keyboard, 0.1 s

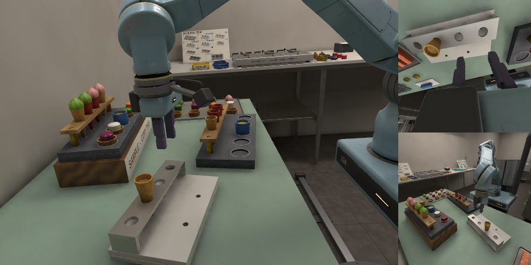R -82 193 457, 0 100 0, 24 0 97, 40. Base. Camera 1186, -3 37 93, 100 8 0

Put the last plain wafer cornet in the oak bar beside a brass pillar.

> a7 f3 s18
